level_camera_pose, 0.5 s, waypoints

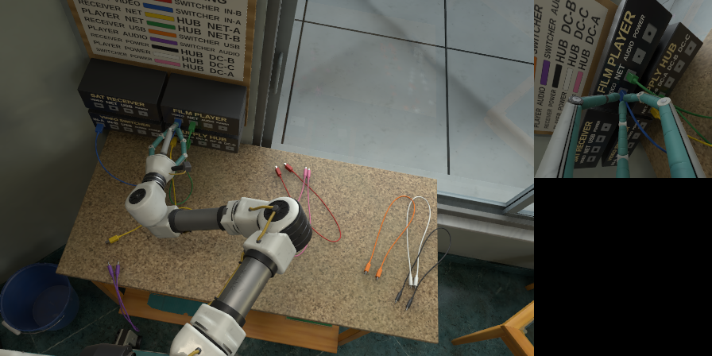R -171 1122 698, 13 29 95, -16 95 -27, 6, tips 0 -13 200, 6 3 198, -7 4 198. Base. Camera 1419, 8 89 44, 100 -8 0
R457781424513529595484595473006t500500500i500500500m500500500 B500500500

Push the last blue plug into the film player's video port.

R458780426514529595484595473023t500498500i511507502m490506502 B501500500
